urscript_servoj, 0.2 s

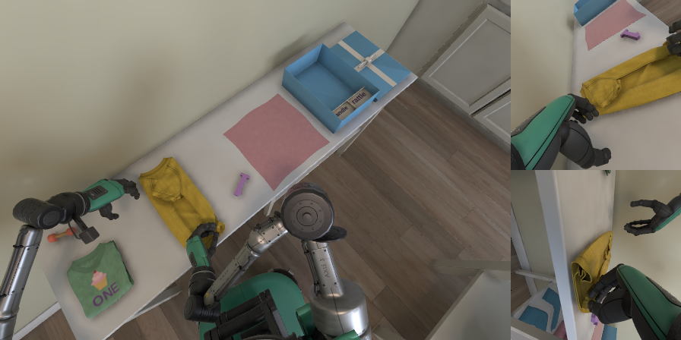R joints 134 12 -112 133 54 -103 72, 441 -42 29, 39 -65 -65, 86 52 0, 2, tips 15 40 123, 21 56 125, 4 57 125, -13 55 122, -28 57 109. L joints 109 46 -77 86 98 -76 -18, 618 159 83, -7 11 -99, -54 83 14, 60, tips 15 -10 124, 21 -84 125, 4 -85 125, -13 -85 122, -27 -84 111. Torso joints 108. Base. Camera 339 -132 759, 31 -15 -94, -42 -91 1
servoj([2.3334, 0.2164, -1.9571, 2.3198, 0.9486, -1.7910, 1.2535]) # right
rq_move(251) # right
set_thumb([0.015, 0.040, 0.123]) # right
set_index([0.021, 0.056, 0.125]) # right
set_middle([0.004, 0.057, 0.125]) # right
set_ring([-0.013, 0.055, 0.122]) # right
set_little([-0.028, 0.057, 0.109]) # right
servoj([1.9106, 0.8062, -1.3467, 1.4969, 1.7145, -1.3183, -0.3061]) # left
rq_move(97) # left
set_thumb([0.015, -0.010, 0.124]) # left
set_index([0.021, -0.084, 0.125]) # left
set_middle([0.004, -0.085, 0.125]) # left
set_ring([-0.013, -0.085, 0.122]) # left
set_little([-0.027, -0.084, 0.111]) # left
set_torso([0.108])
set_base([0.000, 0.000, 0.0000])

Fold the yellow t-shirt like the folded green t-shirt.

servoj([2.3574, 0.2574, -1.9270, 2.3272, 1.0245, -1.7206, 1.3145]) # right
rq_move(213) # right
set_thumb([0.015, 0.030, 0.124]) # right
set_index([0.021, 0.064, 0.125]) # right
set_middle([0.004, 0.064, 0.125]) # right
set_ring([-0.013, 0.063, 0.122]) # right
set_little([-0.027, 0.065, 0.109]) # right
servoj([1.9117, 0.8062, -1.3465, 1.4978, 1.7142, -1.3190, -0.3052]) # left
rq_move(96) # left
set_thumb([0.015, -0.009, 0.124]) # left
set_index([0.021, -0.083, 0.125]) # left
set_little([-0.028, -0.087, 0.109]) # left
